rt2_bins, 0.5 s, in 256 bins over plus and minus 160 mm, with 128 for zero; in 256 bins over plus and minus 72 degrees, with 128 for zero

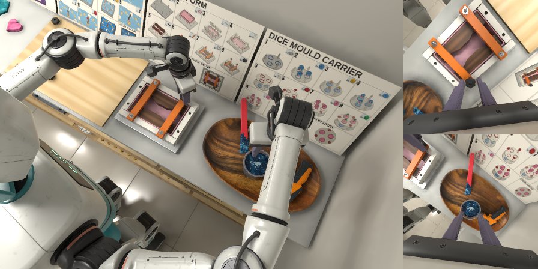R 515 -363 212, 0 0 -100, 63 -78 0, 45. L 548 -22 82, 0 0 -100, 42 91 0, 38. Base. Camera 238 -361 962, 25 21 -94, 64 -77 0

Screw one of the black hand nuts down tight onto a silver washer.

0 128 128 128 128 128 128 166 128 129 128 128 128 208 179 128 128 128
